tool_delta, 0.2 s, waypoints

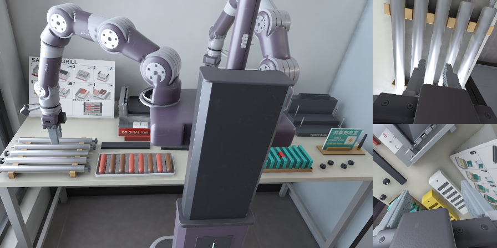R 170 511 1230, 0 100 1, 39 -1 92, 94. L -453 681 887, 0 100 0, 12 0 -99, 35. Base. Camera 1610, 6 53 84, 99 -10 0

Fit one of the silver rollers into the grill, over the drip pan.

R500500500 L500500503500500500500 B500500500
